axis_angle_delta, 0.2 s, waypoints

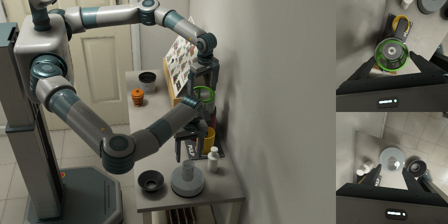R 587 -386 176, 0 0 -100, -99 -13 0, 78. L 709 -64 250, 0 0 -100, -89 -46 0, 128. Base. Camera 354 -1388 1242, 11 77 -63, 99 -14 0

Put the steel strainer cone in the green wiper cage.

right position: 0.0 0.0 0.0
left position: 0.0 0.0 0.7
base: 0.0 0.0 0.0
